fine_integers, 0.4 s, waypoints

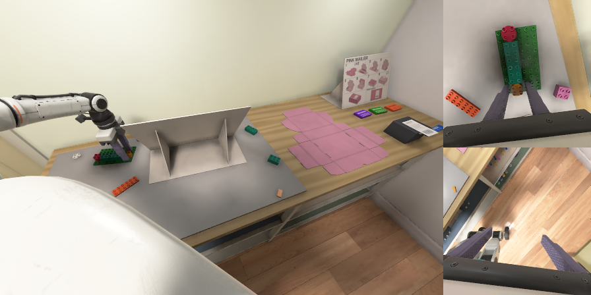R 331 -360 307, 0 0 -100, -16 -99 0, 128. L 337 648 34, 1 0 -100, 79 61 1, 43. Base. Head 30 46. Camera 140 40 563, 60 35 -72, 50 -87 0
33061,-36027,30695,31304,-2597,-21,12800,33671,64838,3366,13820,28173,79,4327,0,0,0,5215,8010

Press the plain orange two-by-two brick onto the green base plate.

33058,-36028,30677,31304,-2599,-23,12800,31564,63909,6202,13224,28462,84,4327,0,-1,-2,5197,8009
